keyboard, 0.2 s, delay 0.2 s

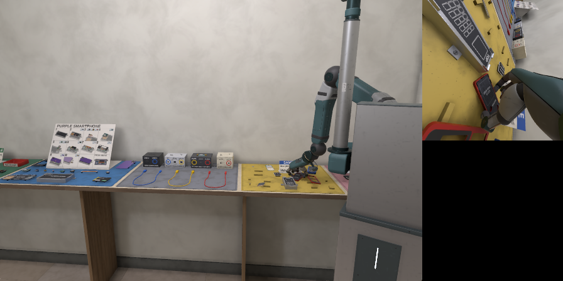R 478 546 1481, 25 88 41, -89 4 45, 33, tips 13 13 117, 15 76 116, 6 45 63. Base. Camera 1405, 0 22 98, 100 1 0

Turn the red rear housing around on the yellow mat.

> d7 r10 w14 l1 thumb 2 2 -2 index 1 -7 -1 middle 0 -1 10
